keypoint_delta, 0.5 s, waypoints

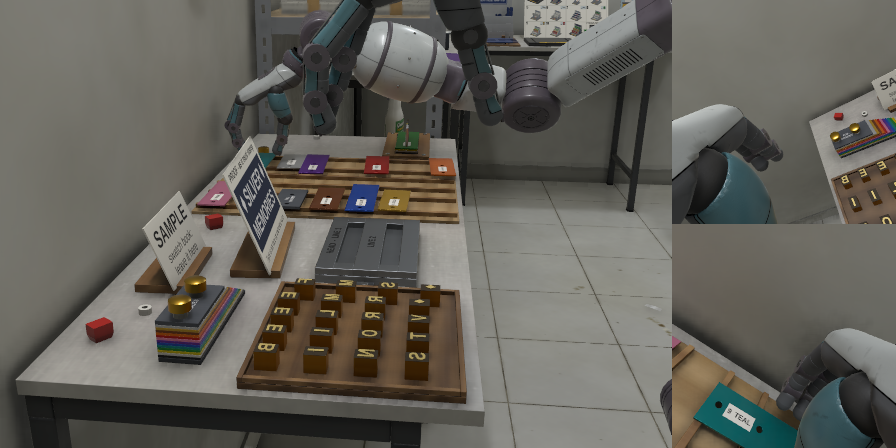R -154 365 1497, -3 100 1, -99 -3 11, 48, tips 21 24 153, 30 93 155, 6 93 154. L 61 124 644, 0 100 0, 100 0 5, 119, tips 22 14 152, 30 -130 154, 6 -130 154. Base. Camera 415, 0 34 94, 100 0 0

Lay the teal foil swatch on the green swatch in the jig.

R495505502503501498495500499t500499500i500500500m500500500 L501500500499500500499500500 B500500500
